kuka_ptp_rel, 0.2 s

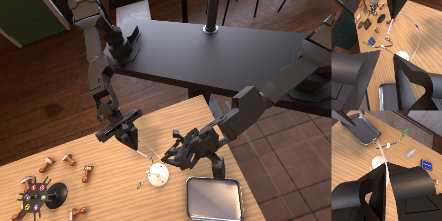R joints 35 30 68 10 37 130, 577 -84 1008, 52 50 -69, 85 -31 42, 3. L joints 36 34 65 30 30 87, 574 30 1016, 49 -67 -56, -72 5 -69, 26. Camera 615 123 1495, -35 -28 -90, -33 93 -16

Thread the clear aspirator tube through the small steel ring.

R: PTP_REL {A1 0.48, A2 0.01, A3 0.72, A4 -0.77, A5 -1.42, A6 1.01}
R: GRIP(0.0)
